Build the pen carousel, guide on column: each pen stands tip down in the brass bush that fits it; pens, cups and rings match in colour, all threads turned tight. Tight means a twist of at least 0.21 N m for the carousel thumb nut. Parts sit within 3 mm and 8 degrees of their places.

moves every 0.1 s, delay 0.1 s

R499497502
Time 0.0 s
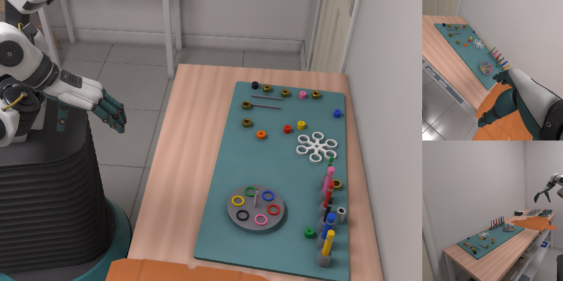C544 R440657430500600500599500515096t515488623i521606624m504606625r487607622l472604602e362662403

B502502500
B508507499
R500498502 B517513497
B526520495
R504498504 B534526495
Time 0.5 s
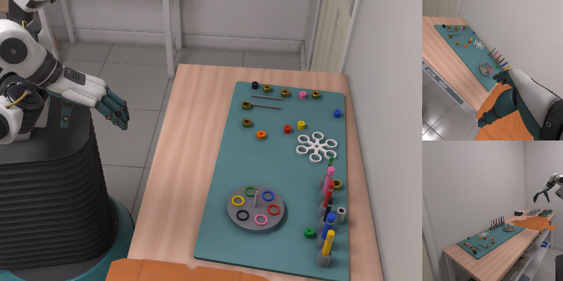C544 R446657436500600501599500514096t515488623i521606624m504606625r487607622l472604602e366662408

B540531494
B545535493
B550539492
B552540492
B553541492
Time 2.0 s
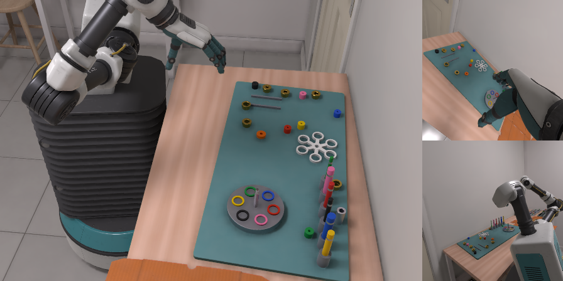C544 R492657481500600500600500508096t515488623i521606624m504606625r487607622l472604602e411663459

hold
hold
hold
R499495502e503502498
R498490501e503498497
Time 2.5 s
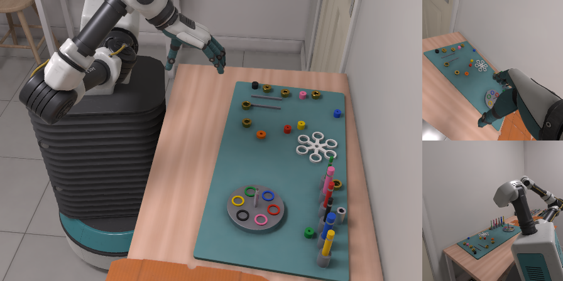C544 R491657481500600500600500508096t515488623i521606624m504606625r487607622l472604602e411662460

R497484501500500499500e502492496
R497477501e501484495
R497472502500500499500e497475497
R498467502e490463503
R499468502e491464503
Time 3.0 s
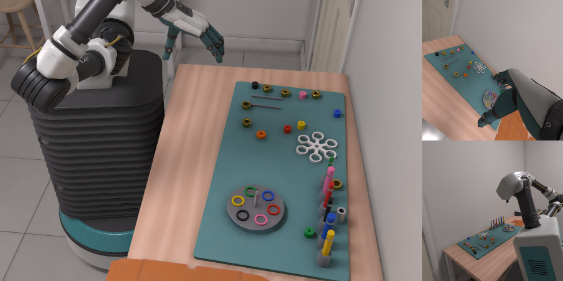C544 R490647481501600500600499508096t515488623i521606624m504606625r487607622l472604602e407650460

R500470502e494467501
R500473502e499474497
R500474501e500476496
R500475502e500477496
R501475502e499475498
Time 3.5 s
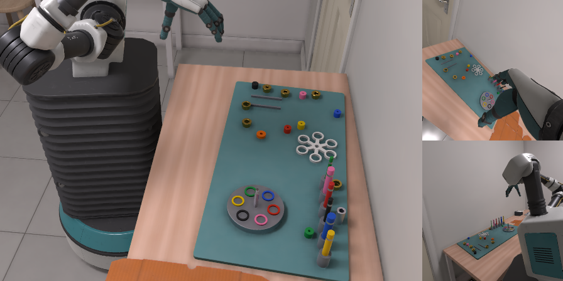C544 R490633481501600501600499508096t515488623i521606624m504606625r487607622l472604602e403634461

R501475502e498473499
R501476502e500477497
R501476502e499476498
R501476502e499476498
R501476502e499474499
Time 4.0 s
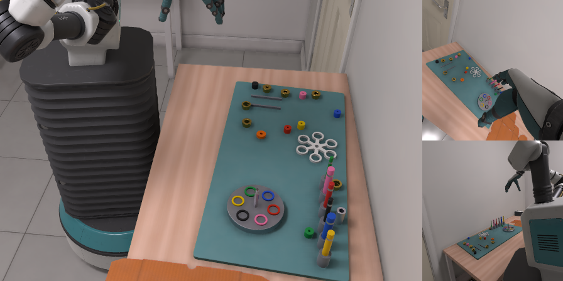C544 R490622481501600500600499508096t515488623i521606624m504606625r487607622l472604602e401619462

R502477502e500477497
R502477501e500476498
R502478501500500500500e501479497
R502481502e504485493
R502487502500500501500e509495489
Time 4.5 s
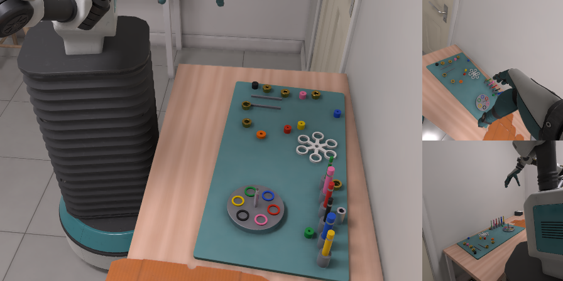C544 R491613481501600500600499508096t515488623i521606624m504606625r487607622l472604602e400607462

R502494502
hold
hold
hold
hold
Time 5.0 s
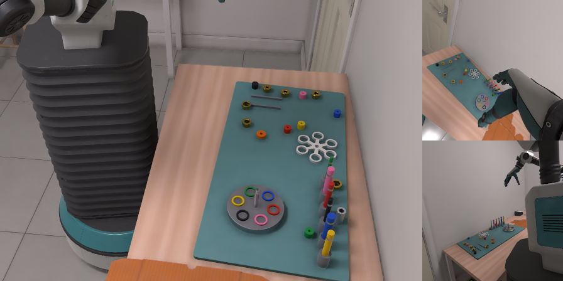C544 R491613481500600501600500508096t515488623i521606624m504606625r487607622l472604602e401606460

hold
hold
R502498501
R504499500499500499500
R507500498
R509500496499499499500
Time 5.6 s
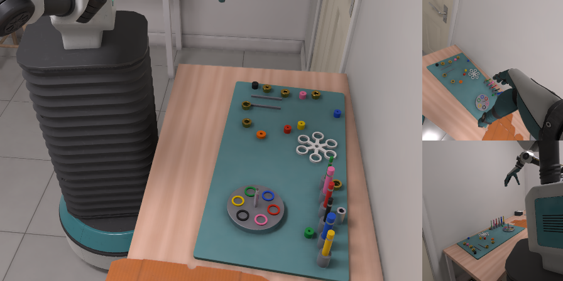C544 R492613481500600500600500508096t515488623i521606624m504606625r487607622l472604602e402607460

R512501495499499498500
R514503494
R516505493499500497500
R519506491499500497500
R522507491498499496500
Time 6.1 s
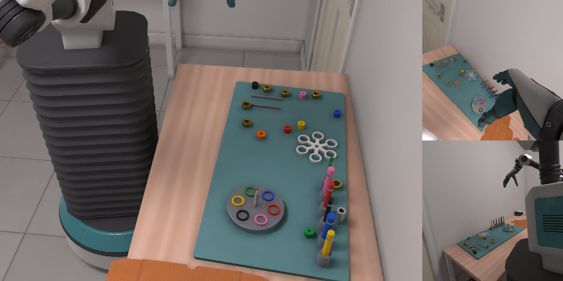C544 R499616476504600499599496509096t515488623i521606624m504606625r487607622l472604602e410615455

R524508490498500497500
R526510491498500497500
R528512491499501496500
R529514492499500496500
R531516492499501496500e537539496
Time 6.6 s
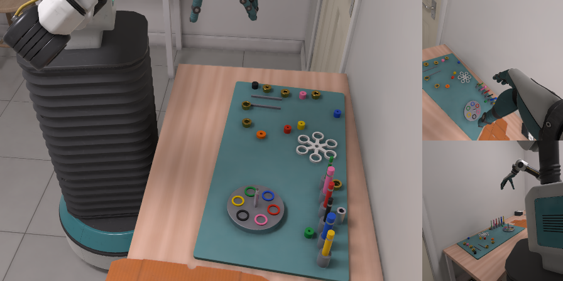C544 R511622471510599497599490509096t515488623i521606624m504606625r487607622l472604602e423627452

R532518493499502496500e535536500
R534520495500502496500e538541503
R534522497500502496500e537539506
R534524499500503497500e537540510
R534526501500504497500
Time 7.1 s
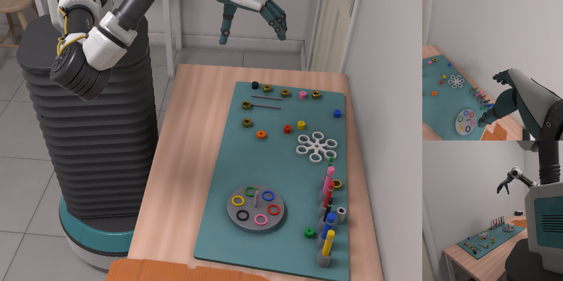C544 R527633467516599496599484506096t515488623i521606624m504606625r487607622l472604602e440646453

R533527504500504498500
R532530507500504498500
R530531510501504499500
R529533512501505499500
R527533516501505500500
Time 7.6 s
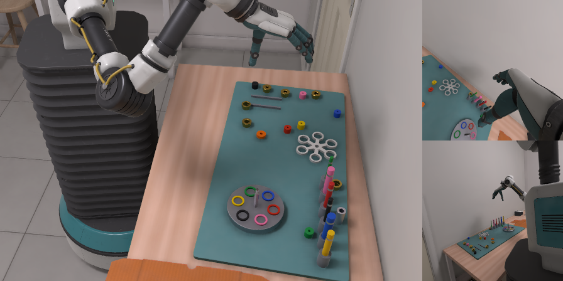C544 R543649470518598497598482499096t515488623i521606624m504606625r487607622l472604602e457665464

R524533519501506501500
R521533521501505501500
R518533524501505501500
R516532525501505502500
R513531527502506503500
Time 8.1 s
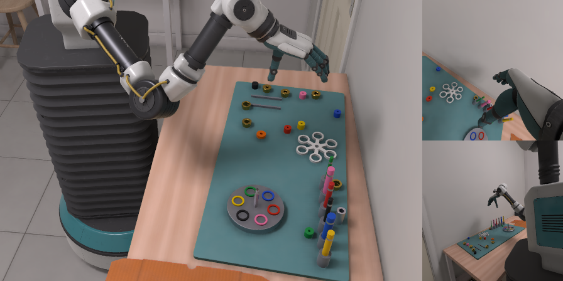C544 R552664478516599498598484491096t515488623i521606624m504606625r487607622l472604602e469682481

R512530529502505503500
R509528530501505503500
R507526530500504504500
R504524530500504504500
R502522530501504504500
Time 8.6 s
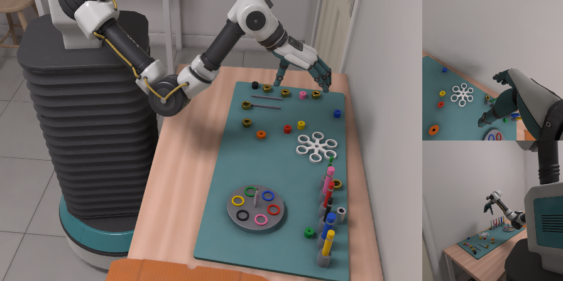C544 R558680493510600499598490482096t515488623i521606624m504606625r487607622l472604602e476693502

R500519529501504504500
R499517528501503504500
R499515527500502503500
R498513524500502503500
R497510521500502503500
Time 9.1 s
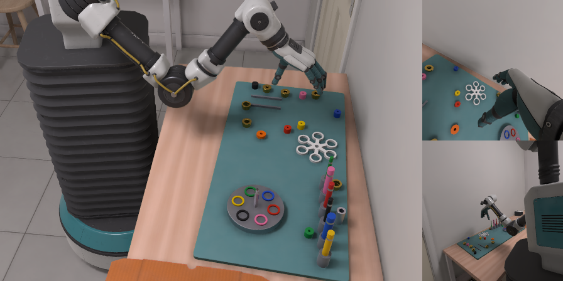C544 R558689506504600500597496476096t515488623i521606624m504606625r487607622l472604602e478698518

R497508518500502503500
R497506516
R497504513500501501500
R497502510500501501500
R498500506
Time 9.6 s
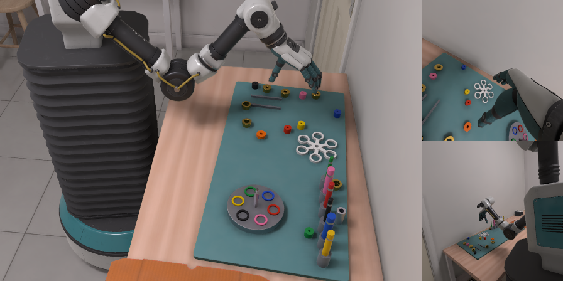C544 R557693513501600500597499474096t515488623i521606624m504606625r487607622l472604602e478700526

hold
hold
R499498501
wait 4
R498497501
R498496502
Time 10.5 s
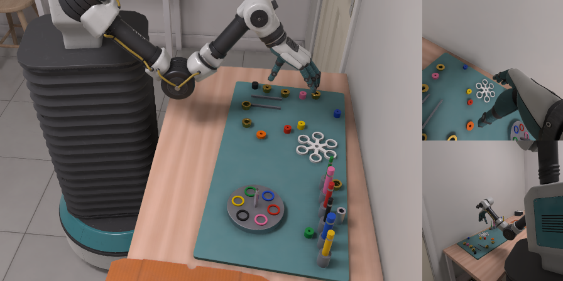C544 R557693513500600500597500474096t515488623i521606624m504606625r487607622l472604602e478700527

hold
hold
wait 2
Ri499500500m500493500r500499500
Ri497500500m500467494r500480501l501492504
Ri495500500m501445473r501448487l503463506
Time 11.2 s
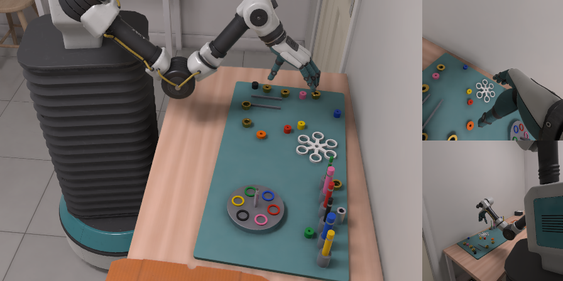C544 R557692514500600500597500474096t515488623i520606624m504593625r487600622l472602603e478699527

Rm502451457r502438457l507439486
Ri497500500m502474462r502461448l506449460
Rm501493480r502488463l504476457
Rm500498493r501499488l500497472
Rm500500495r500500498l500500492
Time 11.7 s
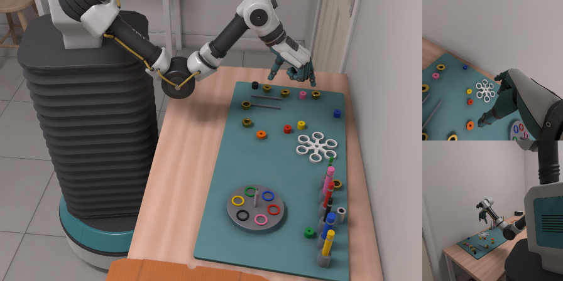C544 R557692514500600500597500474071t515488623i515605624m506544578r490540569l479539564e478699527

R498500501t500505501i500491501r500500497l500500496
R498508501t500512501i500484501
R498520502t500515501i500485501
R499534502t500513500i500487500
R499544503t500512500i500487500
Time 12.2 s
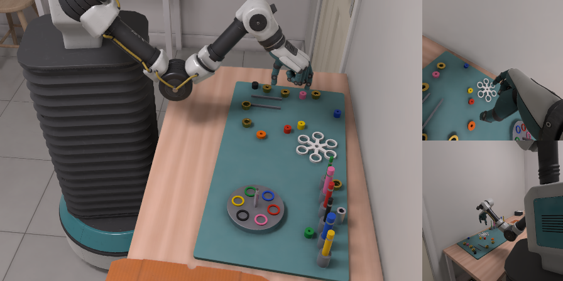C544 R557700514500600500597500474047t515503624i515587625m506544575r490540566l478539560e474703527

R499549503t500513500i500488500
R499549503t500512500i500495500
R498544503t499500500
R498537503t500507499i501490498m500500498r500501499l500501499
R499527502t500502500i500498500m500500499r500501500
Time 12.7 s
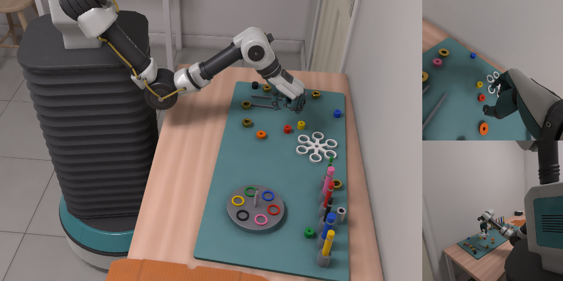C544 R556722515500600500597500474028t515515624i515574625m506544574r490540566l478539560e463711528

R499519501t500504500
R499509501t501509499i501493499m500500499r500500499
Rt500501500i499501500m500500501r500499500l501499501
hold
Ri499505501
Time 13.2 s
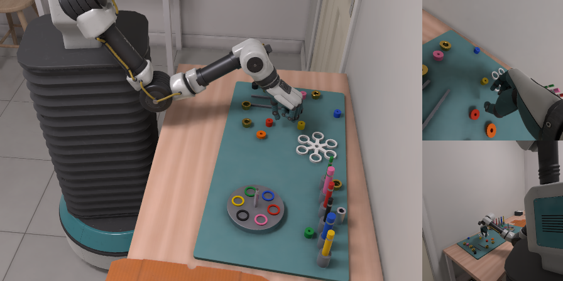C544 R556728515500600500597500474023t515520624i515574625m506544574r490540566l479539560e461713528

hold
R495495503500498500500
R487490508500495500500
R476489514500491500500
R468493519500488500500
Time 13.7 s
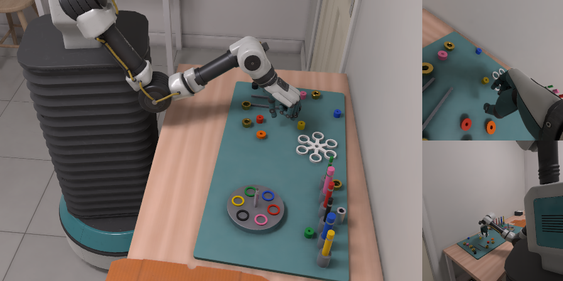C544 R552725518500600500598500479024t515520624i515574626m506544574r490540566l479539560e458714529

R469500518500489501500
R477505513500492501500
R487507507500495501500
R495504503500498500500
hold
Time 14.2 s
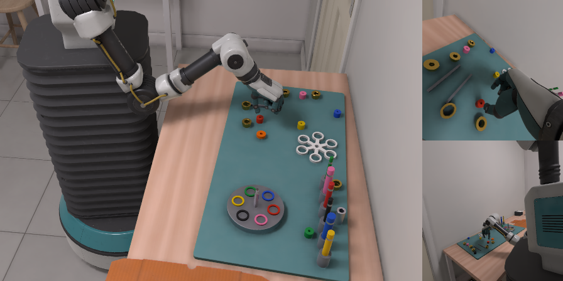C544 R543727523500600500600500492024t515520624i515574626m506544574r490540566l479539560e451718531

hold
hold
R498497502500496500500
R497495502500491500500
R496495502500485500500
R495496502500482500500
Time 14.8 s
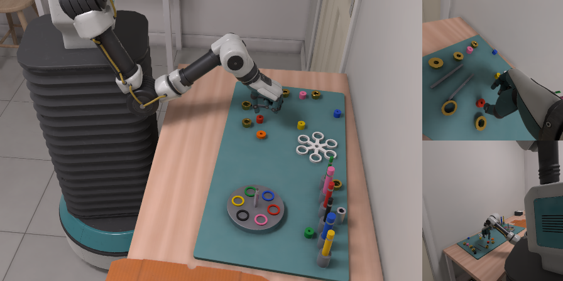C544 R542726523500600500600500505024t515520624i515574626m506544574r490540566l479539560e451718528

R495497503500480500500
R494497503500480500500
R495497503500479500500
R495498503500479500500
R495498503500479500500
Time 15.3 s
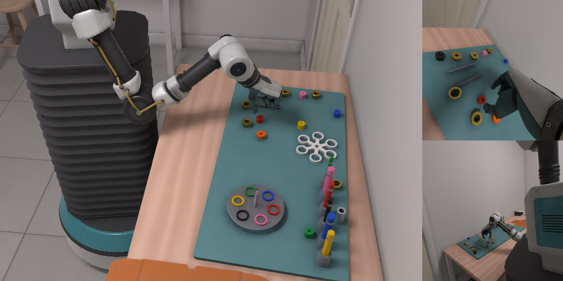C544 R540726524499600499592501539024t515520624i515574626m506544574r490540566l479539560e450716517

R494498503500479500500
R495498503501479500500
R495499503501479500500
R495499503500480500500
R495499503500480500500
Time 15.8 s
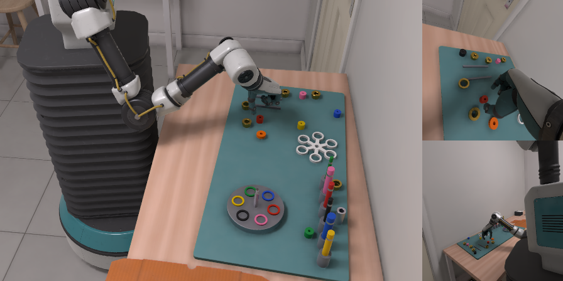C544 R538726525500600500576501565024t515520624i515574626m506544574r490540566l479539560e451713508

R495499503500482500500
R496499502501484500500
R496501502500489500500
R497503501500493500500
R498502501500496500500
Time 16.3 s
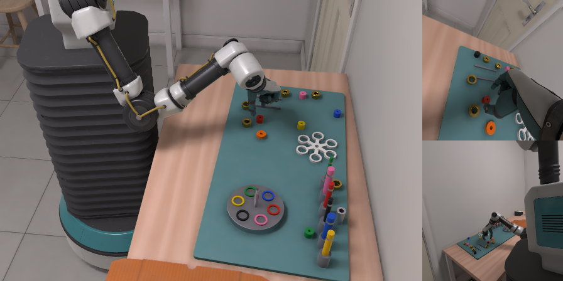C544 R537728526500600500558501582024t515520624i515574626m506544574r490540566l479539560e453711505

R499500501
hold
hold
R499506496t500505500i500494500
R499513492
R498516492t500505500i500494500
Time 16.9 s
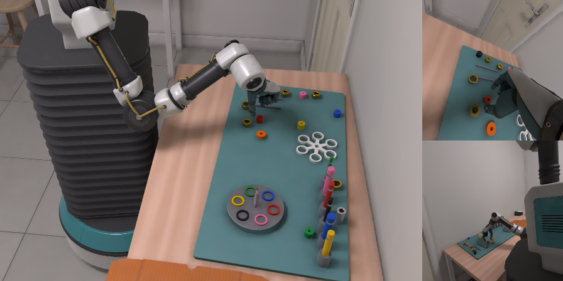C544 R537729525500600500557500582020t515522624i515571626m506544574r490540566l479539560e452711503

R499512497t500504500i500494500
R499507501t500504500i500494500
R499504501t500504500i500499500
Rt500504500
Rt500504500
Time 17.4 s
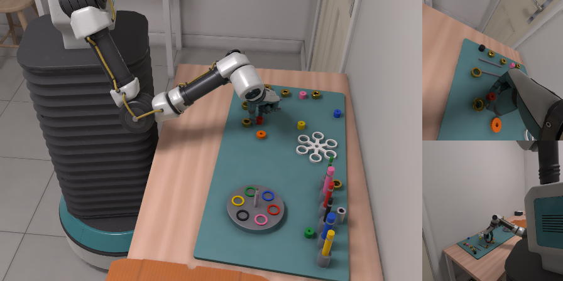C544 R537734524499600500557500582011t515528624i515565626m506544574r490540566l479539560e451712503

Rt500504500
Rt500504500
Rt500504500
Rt500504500
Rt500504500
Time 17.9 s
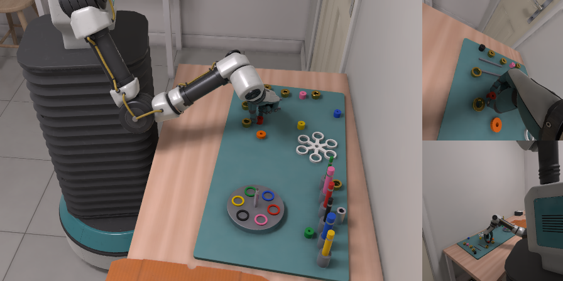C544 R537734524499600500557500582006t515534624i515567626m506544574r490540566l479539560e451712503

Rt500504500
Rt500500499i500498500
Rt500504498i500493498m500500499r500501499l500501499
Rt500505498i501491498m500500497r500500497l500500497
Ri501493498
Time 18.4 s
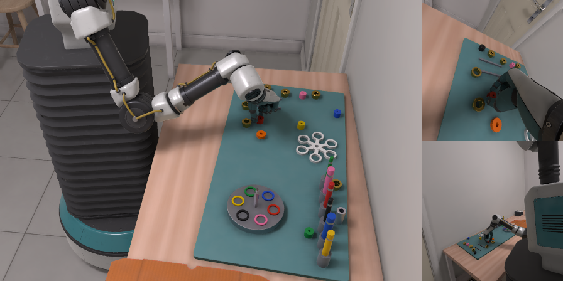C544 R537734524499600500557500582003t515536624i515565625m506544574r490540566l479539559e451712503

Rm500500497r500500497l501500497
Rt501506498m500500497r500500497
Rt501507498m500500497r500500497l501501498
Rm500500497r500500497l500500498
R499496501t501507498m500500497l500500498
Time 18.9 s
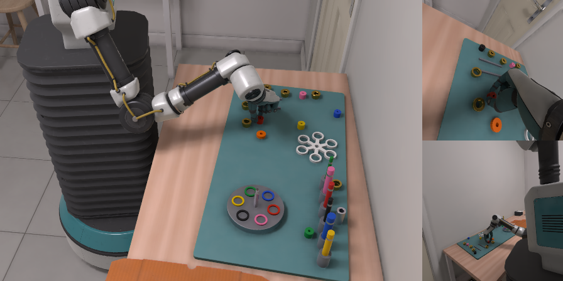C544 R537734524499600500557500582002t515537624i516564625m506544569r491540561l479540555e451712503

R499485501i501493498m500500497r499501498l500501498
R499471499t501507498m500500497
R499456495500501499500t501508498m500500497r500501498l500501498
R499446489500502500500m500501498r500501498
R499443480500504500500m500501498l500501499
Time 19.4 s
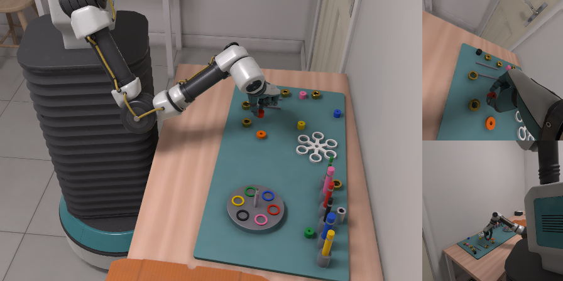C544 R537723522500600500558500582002t515537624i516564625m506544564r490541558l479541552e454707497

R500445471500506500500t501508497i500492498r500501499l500501499
R499453460500507500500t501509497i501491498r500501499
R499460452500508500500r500501499
R500470446500509500500i501490497r499501499
R500478442501511500500t501509497i501490497
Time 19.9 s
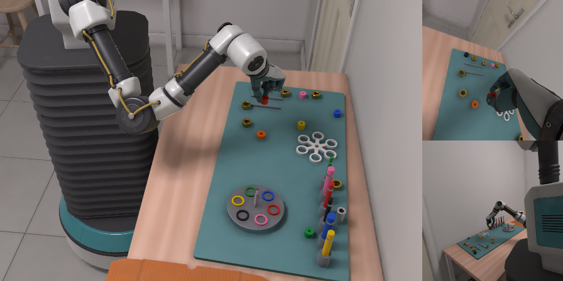C544 R536700505500600500566500575002t515538624i515564625m506545563r490542556l478542551e453688474

R500486440501511500500t501510497
R500491438500511500500i502490497r500501500
R500496439500511500500i502489497
R500500439500511500500t502511496
R501505438499511500500
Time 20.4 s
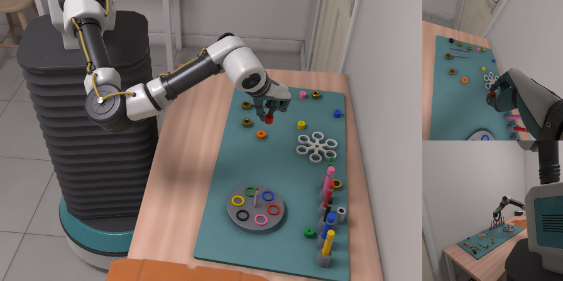C544 R536696475500600501579500562002t515537624i516564625m506545563r490543556l478542551e441667458

R501510439499511499500
R500519442499510500500t501511496i501488497
R500526445500510500500t501512496
R500536454500508500500i502487496
R500543462499507500500
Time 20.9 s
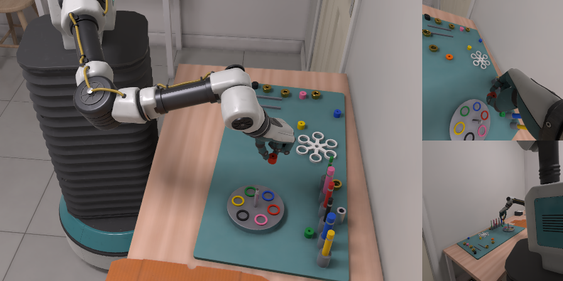C544 R536704446500600501588500547001t515538624i515564625m506545562r490543556l478542551e442667458

R499546475499505500500
R499544486
R499535495
R499524500
R499511501
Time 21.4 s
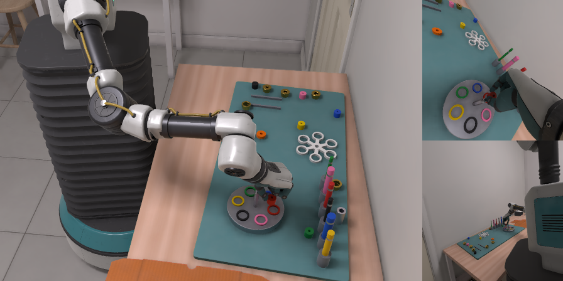C544 R536725437500600501591500542002t515538624i516564625m506545562r490543556l478542551e446676463

hold
R499498501
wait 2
R498498500
R498498498
R498499497
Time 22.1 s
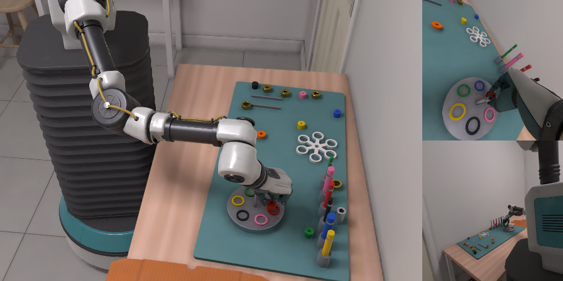C544 R536727436500600500591500542002t515538624i516564625m506545562r490543556l478542551e447677464

R499500498
R500501500
R500501500
R500501501
R500501501
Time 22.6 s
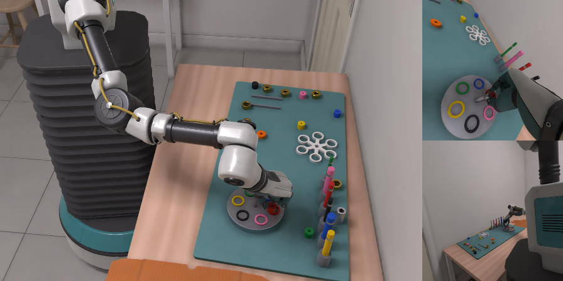C544 R537728435500600500591500542002t515538624i516564625m506545562r490543556l478542551e448677465

R499501502
R498502501
R499498501
hold
hold
